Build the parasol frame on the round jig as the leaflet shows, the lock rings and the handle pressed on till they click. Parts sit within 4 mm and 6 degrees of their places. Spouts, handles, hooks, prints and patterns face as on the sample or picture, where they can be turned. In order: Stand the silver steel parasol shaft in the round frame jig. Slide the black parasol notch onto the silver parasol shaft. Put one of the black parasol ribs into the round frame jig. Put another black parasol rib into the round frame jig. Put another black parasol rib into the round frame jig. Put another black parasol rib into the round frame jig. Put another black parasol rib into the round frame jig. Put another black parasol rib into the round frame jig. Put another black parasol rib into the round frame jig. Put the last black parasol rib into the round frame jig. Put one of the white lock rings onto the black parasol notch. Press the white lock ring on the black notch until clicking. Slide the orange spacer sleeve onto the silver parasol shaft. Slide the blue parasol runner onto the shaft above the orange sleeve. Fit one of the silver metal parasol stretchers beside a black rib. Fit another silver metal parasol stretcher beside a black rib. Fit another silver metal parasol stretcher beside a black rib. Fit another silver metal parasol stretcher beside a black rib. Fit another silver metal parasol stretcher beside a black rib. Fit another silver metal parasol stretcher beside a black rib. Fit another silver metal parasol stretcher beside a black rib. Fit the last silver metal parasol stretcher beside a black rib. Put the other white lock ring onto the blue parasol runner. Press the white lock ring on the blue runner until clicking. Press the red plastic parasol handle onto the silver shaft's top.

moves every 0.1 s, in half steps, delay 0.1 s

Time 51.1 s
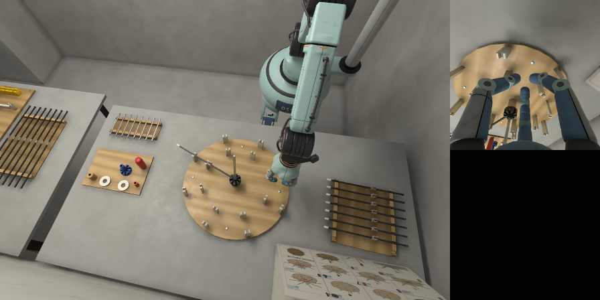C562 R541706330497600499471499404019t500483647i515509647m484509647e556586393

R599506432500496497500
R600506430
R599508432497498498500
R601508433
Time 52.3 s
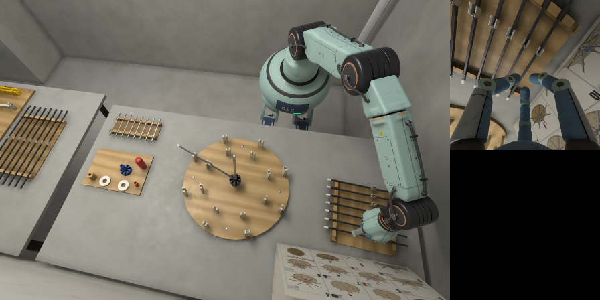C562 R603715288499600500476499403019t500483647i515509647m484509647e583619366

R501514498
hold
hold
hold
hold
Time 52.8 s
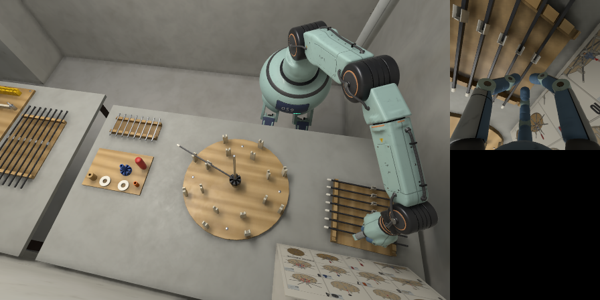C562 R604719287500600499476499403019t500483647i515509647m484509647e584623365

R500506500501500498500
R498514499
R498522499
R500524500
R500520500498500499500
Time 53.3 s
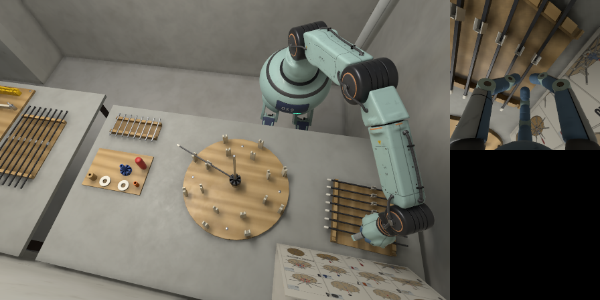C562 R604721286500600500476500403019t500483647i515509647m484509647e584624364

R500514500
R500508500
hold
hold
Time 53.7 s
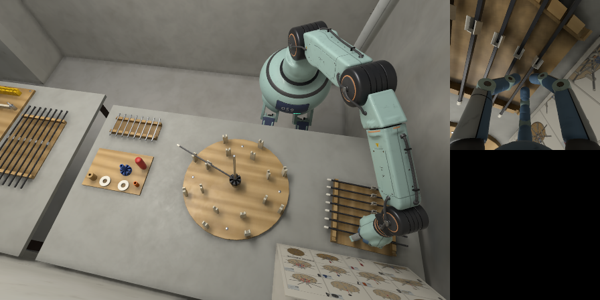C562 R604725286501600499476499403019t500483647i515509647m484509647e584625363

hold
Rt500505500i495497500m505497500
hold
Rt500505500i495497500m505497500
Rt500505500i495497500m505497500
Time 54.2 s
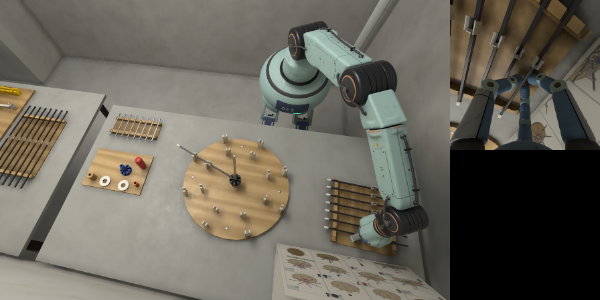C562 R604725286501600499476499403011t500487647i511507647m488507647e584626363

Rt500500499i495497500m505497500
Rt500500499i494496499m506497499
Rt500503499i497498498m503498498
Rt500510496i492494494m508495494
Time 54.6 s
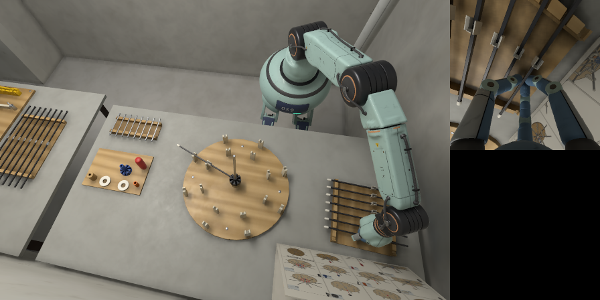C562 R604725286501600499476499403005t500486647i507505648m492505648e584625363

Rt500516492i486491489m514491489
Rt500519489i481487485m519488486
R500488500t500518490i482488486m517488487
R500466500i483488487m517488488
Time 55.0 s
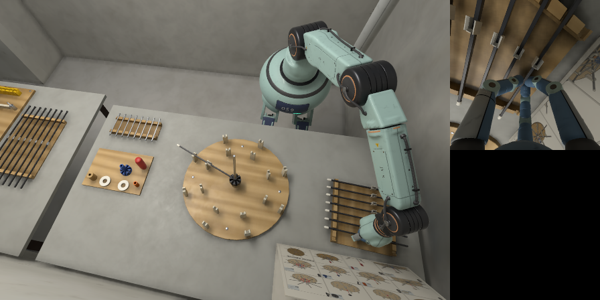C562 R604724286501600499476499403001t500489646i505504646m494504646e584626363

R490446503t500517491i481488486m518488487
R472436507
R443444512502498501500
R407460520502496501500
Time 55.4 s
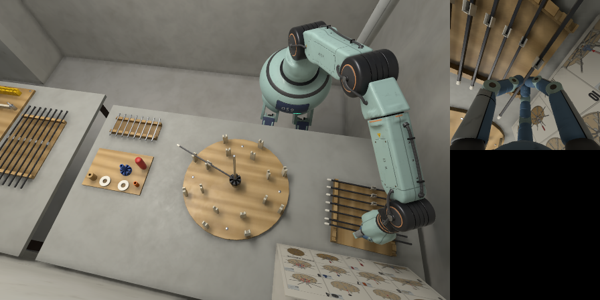C562 R600713287501600499476499403001t500489646i505504646m494504646e582619366

R382474524502496501500
R375482526502496501500
R373486525502494501500
R372490523500494503500
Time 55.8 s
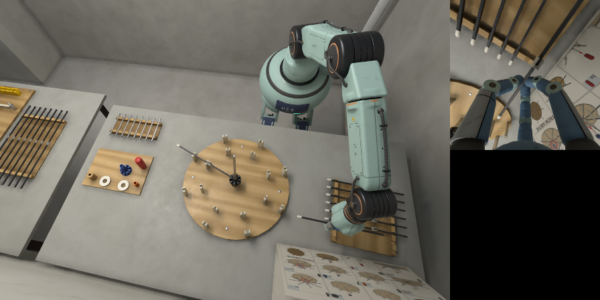C562 R575708293500600499479499402001t500489646i505504646m494504646e570609371

R372492521500492503500
R373494519500492503500
R375494513500490503500
R373494512502488501500
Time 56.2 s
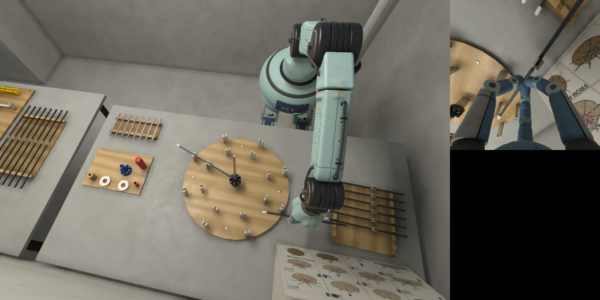C562 R547706297499600499485499401001t500489646i505504646m494504646e558604374

R372496511502486501500
R371496508500484503500
R374496507499484502500
R374498510500482500500
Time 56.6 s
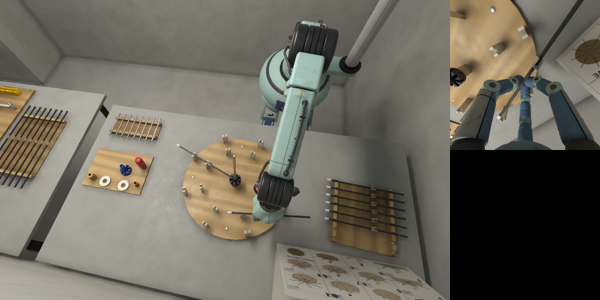C562 R519705299498600499497499400001t500489646i505504646m494504646e546607375

R372496513500482503500
R376496519500482503500
R374494530500482500500
R377492543500484500500
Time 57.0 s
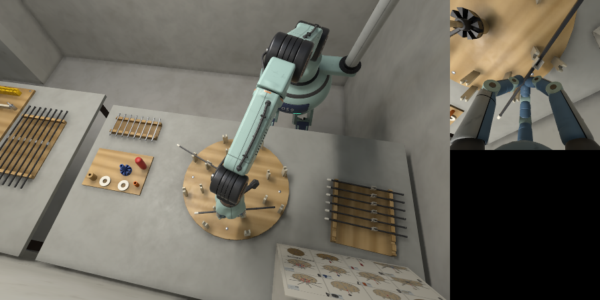C562 R491704303498600499511499401001t500489646i505504646m494504646e533613376

R388490556500488500500
R395488569500490500500
R407494573500494500500
R424504568500498500500
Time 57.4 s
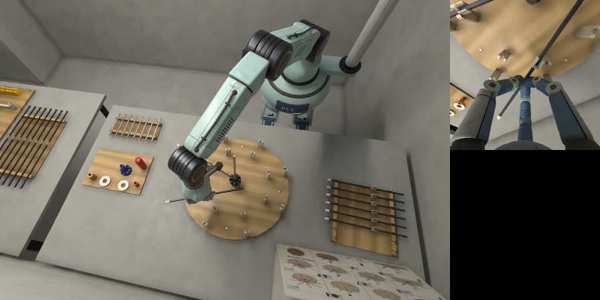C562 R467702316499600499519499402001t500489646i505504646m494504646e521615381

R453520549
R482536527500500500500
R498534509
hold
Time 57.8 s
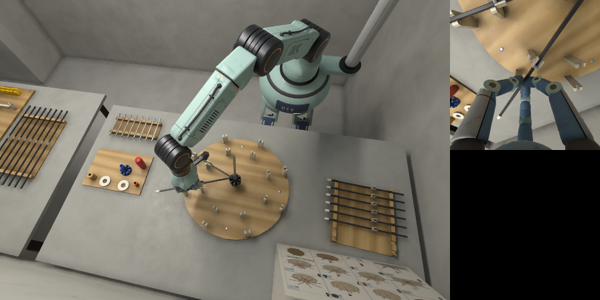C562 R459707325500600499520499402001t500489646i505504646m494504646e515615385

hold
hold
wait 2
R503504500
R504506501501498498500
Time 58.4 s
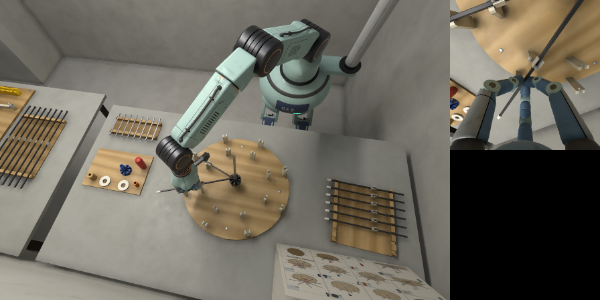C562 R459708325499600499520499402001t500489646i505504646m494504646e515616385

R504510501501498496500
R506514502501498496500
R504518501
R503518500
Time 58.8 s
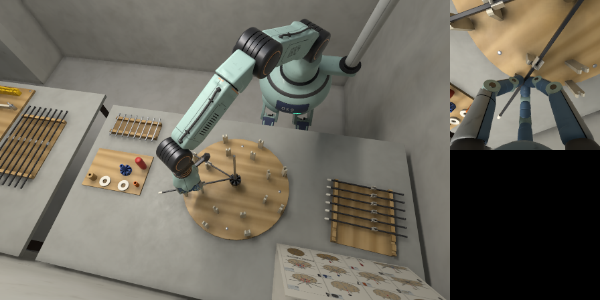C562 R460710326501600499521499402001t500489646i505504646m494504646e515617385

R500518500
R500516500
R500512500
R500508500
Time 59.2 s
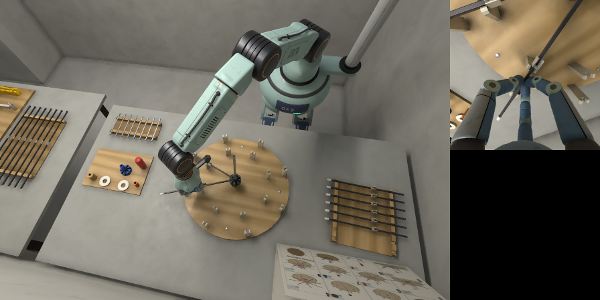C562 R460714326502600499521499402001t500489646i505504646m494504646e514618384

hold
hold
Rt500513493i486491490m514491490
Rt500504498i495497497m505497497
Rt500499500i501500500m499500500
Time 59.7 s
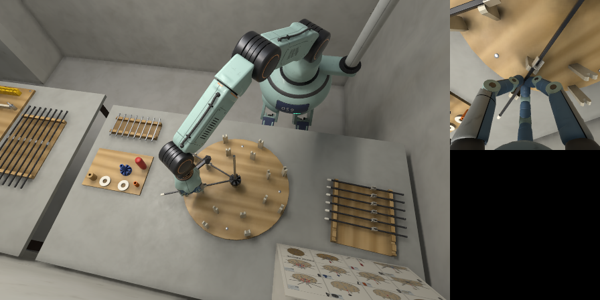C562 R460715326502600499521499402001t500489646i505505646m494504646e514619384

Rt500497500i503501500m497501500
Rt500495500i504502500m496502500
Rt500494500i509504500m493503500
Rm493503500
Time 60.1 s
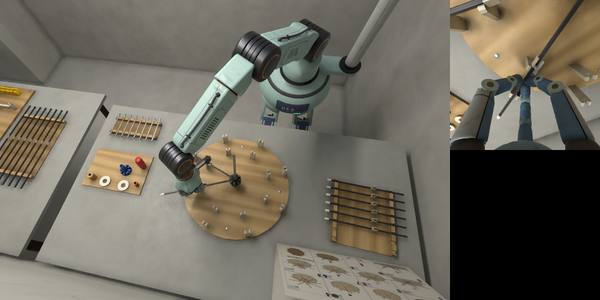C562 R460715326502600499521499402008t500485647i508506646m491506646e514619384

Rt500499500i505502501m495502501
R500496500
R500476500
R501454498
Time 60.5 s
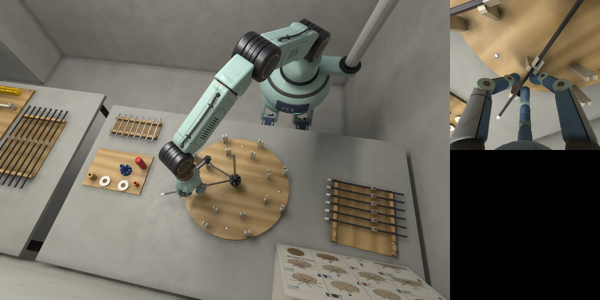C562 R460715326502600499521499402020t500482647i515509647m485509646e514619384

R511442488500498500500
R525444474501496498500
R553450447501494498500
R578462426501494498500
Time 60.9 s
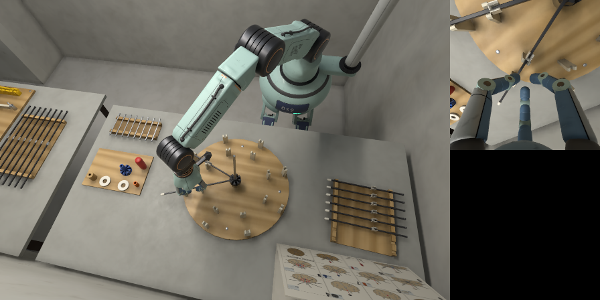C562 R463704323502600499523499403020t500482647i515509647m485509647e517615385

R593472420500494500500
R602478422
R611482433500502500500
R617490448501510498500
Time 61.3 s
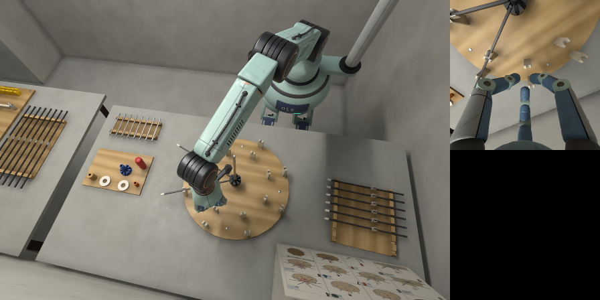C562 R482697306502600500526499404020t500482647i515509647m485509647e526615378

R622498462501516498500
R625506474500518500500
R627512488500522500500
R626514495500524500500
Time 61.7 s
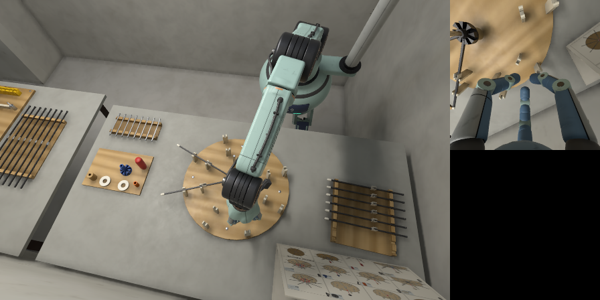C562 R508696297502600500516500401020t500482647i515509647m485509647e539611375

R629516502500526500500
R628520507500526500500
R626522510500524500500
R624522509500524500500
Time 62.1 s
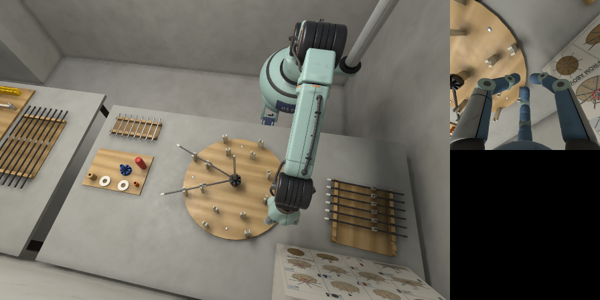C562 R536700297501600500497500400020t500482647i515509647m485509647e552604376

R628522507500522500500
R629522505500518500500
R628520499500514500500
R629520495498510499500
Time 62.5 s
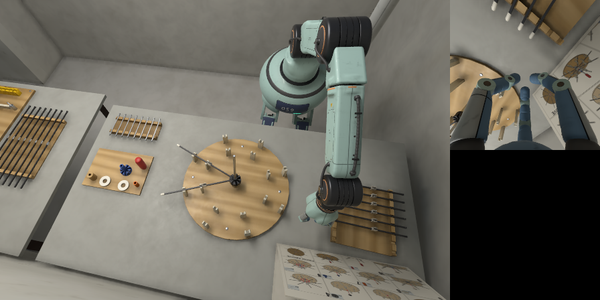C562 R564705299501600500481500402020t500482647i515509647m485509647e564602376

R625520487498506499500
R622522485498504499500
R614528481
R598536484
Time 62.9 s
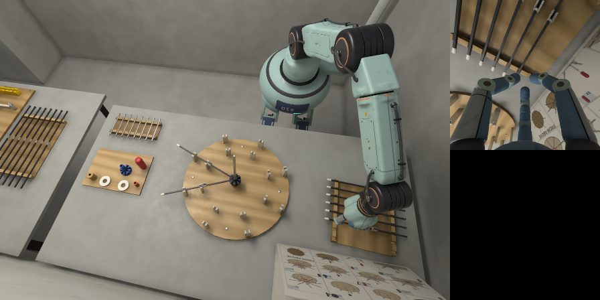C562 R592709296500600499476499403020t500482647i515509647m485509647e576607372

R560542490
R522542497
R504526498
hold
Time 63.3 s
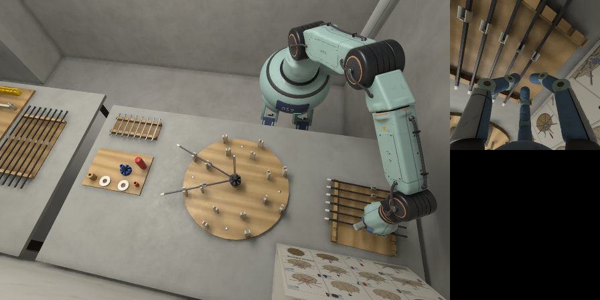C562 R606718294501600499475499403020t500482647i515509647m485509647e584615368

R500500500500498500500
R499500502
hold
hold
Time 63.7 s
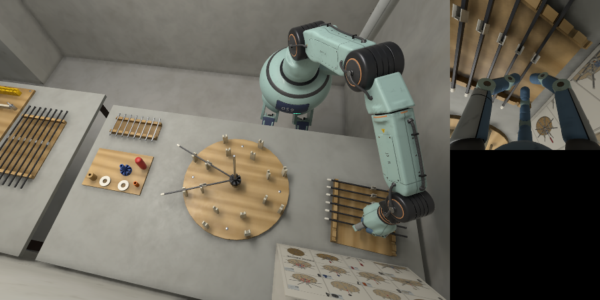C562 R606719294501600499476499403020t500482647i515509647m485509647e584616368

R500506500
R500512500
R499520502
R499524502
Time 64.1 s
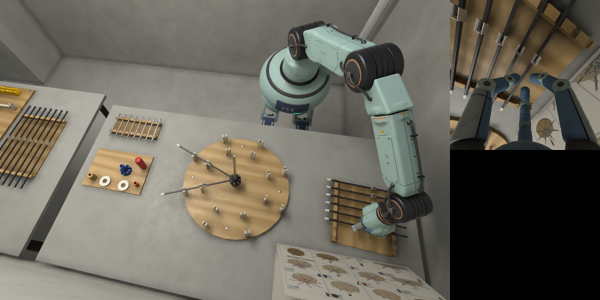C562 R606720294501600499476499403020t500482647i515509647m485509647e584616368

R500522500
R500514500
hold
R498502499
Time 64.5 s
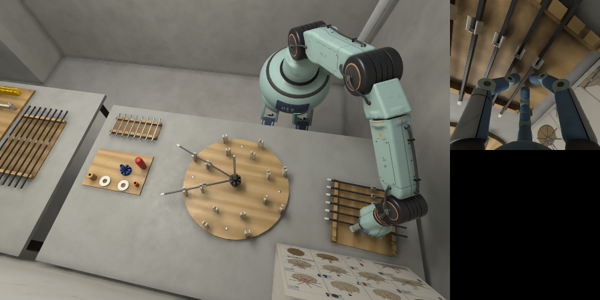C562 R606724294501600499476499403020t500482647i515509647m485509647e584618367

hold
R500500500
Rt500505500i495497500m505497500
hold
Rt500505500i495496500m505497500
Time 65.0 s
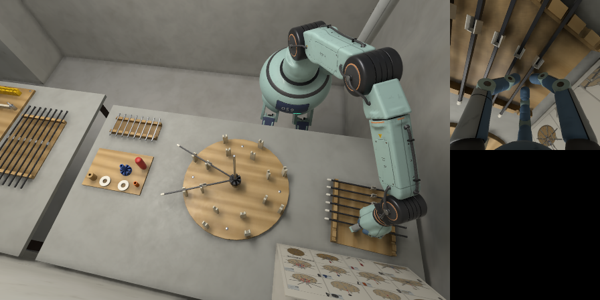C562 R606724294501600499476499403018t500483647i514509647m485509647e584619366

Rt500505500i495496500m505497500
Rt500501500i495496500m505497500
Ri494496499m501499499
Rt500506497i494496496m505496496
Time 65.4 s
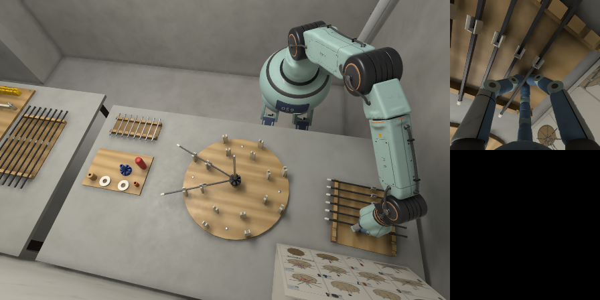C562 R606724294501600499476499403007t500487648i509506648m491506648e584619367

Rt500513494i488492491m512492492
Rt500519490i483489486m518489487
Ri481488485m519488486
R500496500
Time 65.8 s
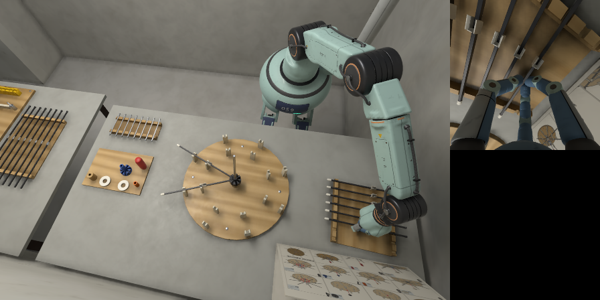C562 R606724294501600499476499403002t500489647i506504646m494505646e584619367

R500478500i482488486m518489487
R499458502
R492442507
R480436513502504501500
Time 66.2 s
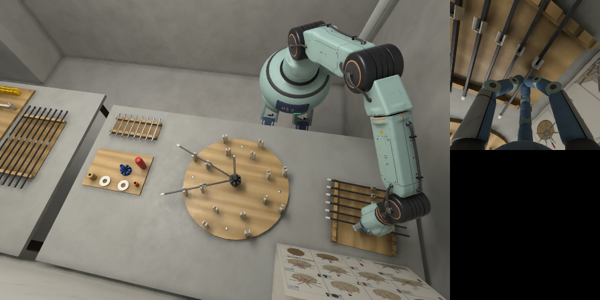C562 R605720294501600499476499403001t500489647i505504646m494505645e584616368

R450448533502514501500
R422468554500522500500
R406480564500526500500
R404486568502528501500
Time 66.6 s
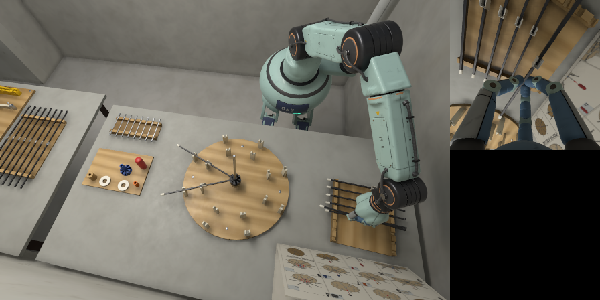C562 R595709301501600499467499406001t500489647i505504646m494505645e578603375

R401490568502528501500
R400490570500528500500
R400490570500528500500
R401490568502526501500
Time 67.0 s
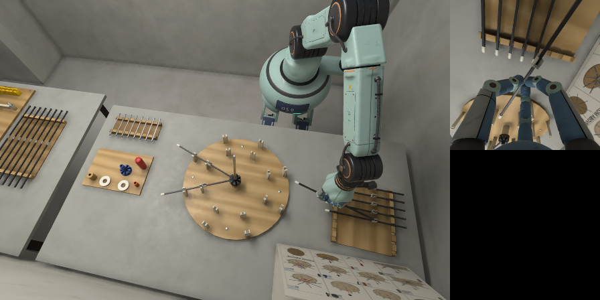C562 R577707314500600499451499413001t500489647i505504646m494505645e568591385

R401492568502526501500
R404492568502528501500
R402490566502528501500
R401490568502528501500
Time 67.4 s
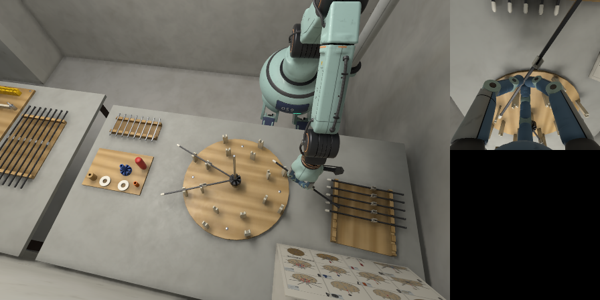C562 R552705331500600498432499427001t500489647i505504646m494505645e560584396

R401492568502528501500
R401492568502528501500
R401490568502528501500
R400490570500526503500
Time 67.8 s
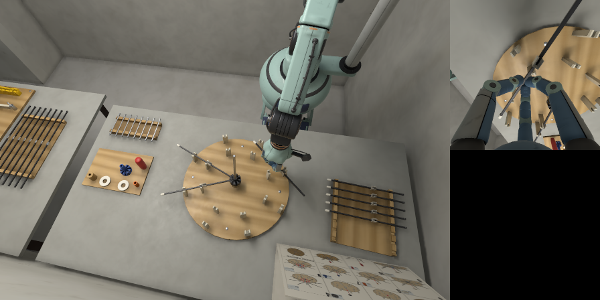C562 R531703346500600499418500443001t500489647i505504646m494505645e553579404

R401492568500526503500
R401492568502528501500
R399494567502528501500
R402498564500526500500
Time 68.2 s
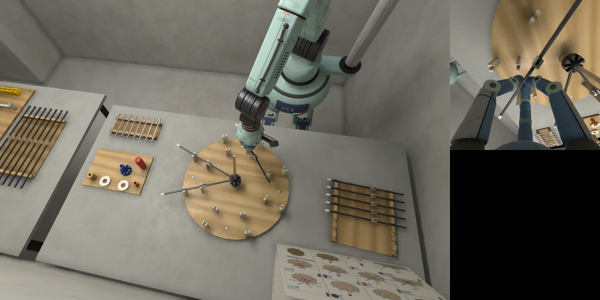C562 R509701362500600499408499462001t500489647i505504646m494505645e548577410

R416510554500522500500
R437522540502518501500
R464534518500510503500
R486536502500504503500
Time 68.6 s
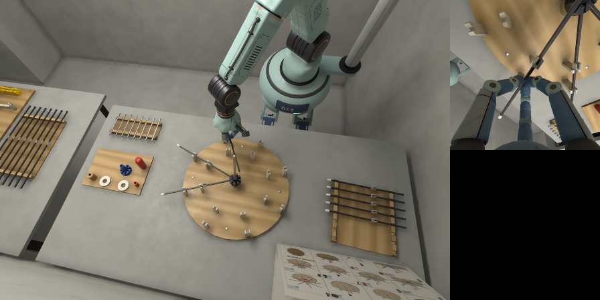C562 R491703374500600499402500478001t500489647i505504646m494505645e540579411

R500524497
hold
hold
hold
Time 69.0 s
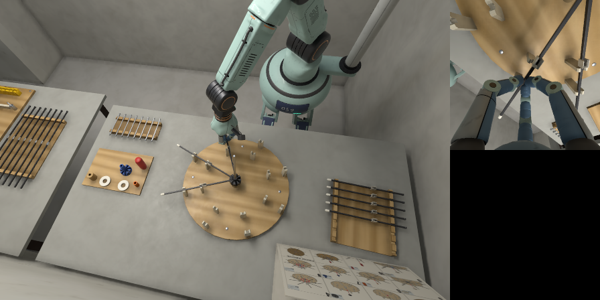C562 R489708374499600499402499480001t500489647i505504646m494505645e537581409

hold
R498502499
R500506497
R500510497
R500514497500502500500
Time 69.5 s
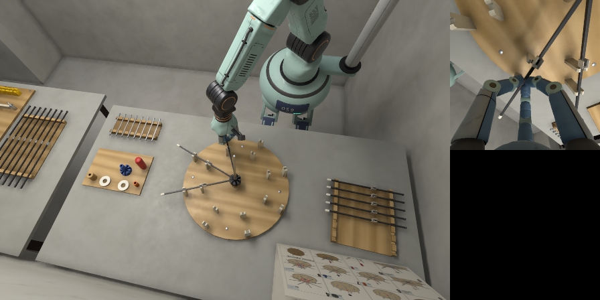C562 R489709374499600499402499480001t500489647i505504646m494505645e536581409

R500518497
R501518498
R500518500
R500516500
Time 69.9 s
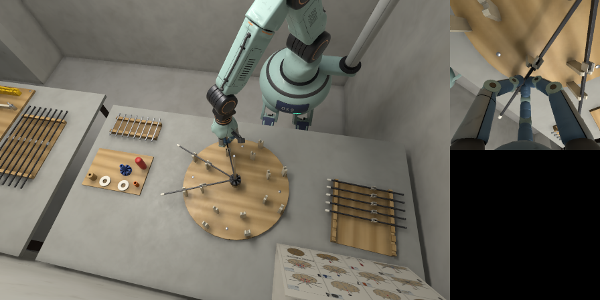C562 R489712373499600499402499480001t500489647i505504646m494505645e535583407

R500512500
R500506500
R500504500
R500502500
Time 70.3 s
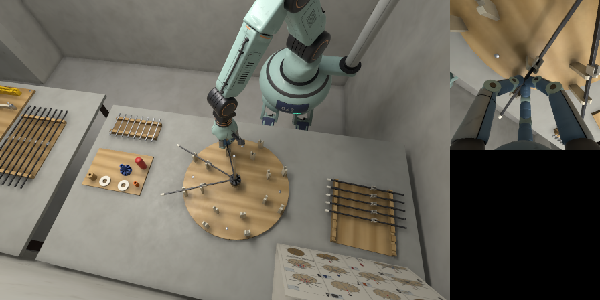C562 R489715373499600499402499480001t500489647i505504646m494505645e533584406

hold
hold
Rt500513493i486491490m513491491
Rt500504498i495497497m505497497
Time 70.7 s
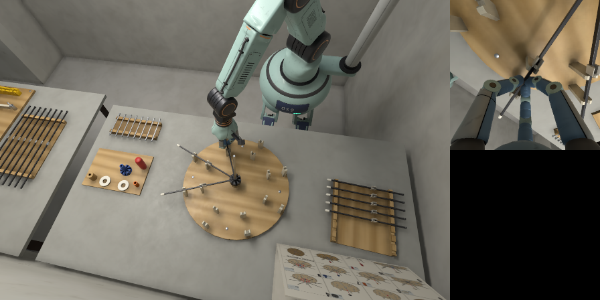C562 R489715373499600499402499480001t500489647i505504646m494505645e533584406

Rt500499500i501500500m499500500
Rt500497500i503501500m497501500
Rt500495500i504502500m496502500
Rt500494500i509504500m493503501
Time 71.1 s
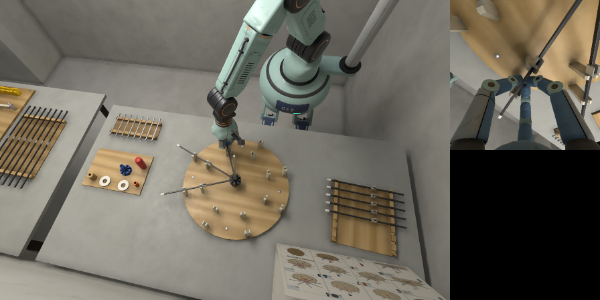C562 R489715373499600499402499480006t500486647i507506646m492506646e533584406

Rm493503501
Rt500499500i505502501
R500496500i502500500
R500476500m499500500
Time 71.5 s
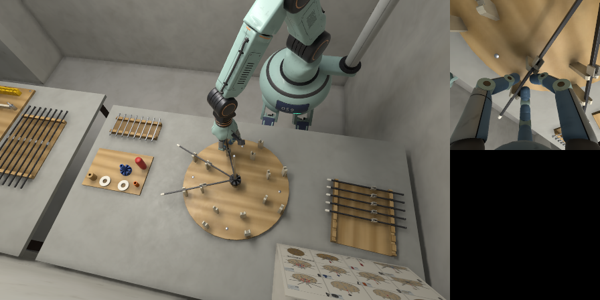C562 R489715373499600499402499480020t500482647i515509647m485509646e533584406

R503456500
R512450494500496500500
R526454485500490500500
R557474465500480500500
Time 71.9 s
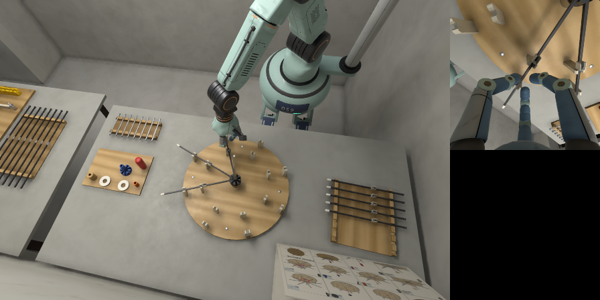C562 R491706372499600499402499478019t500482647i515509646m485509646e538581409

R586496450500470500500
R605508441501464498500
R610506438501460498500
R613502437500458500500
